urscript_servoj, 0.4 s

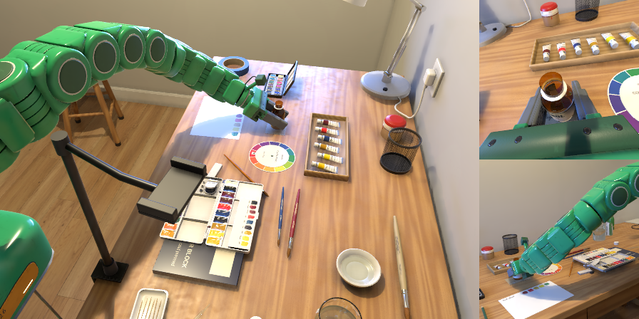R joints -54 26 -11 12 -70 19 -63, 596 727 28, 86 6 -50, 6 -100 -1, 43. Camera 650 -233 725, -14 73 -67, 98 20 1
servoj([-0.9432, 0.4579, -0.1879, 0.2065, -1.2235, 0.3262, -1.1052])
rq_move(138)

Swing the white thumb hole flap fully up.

rq_move(65)
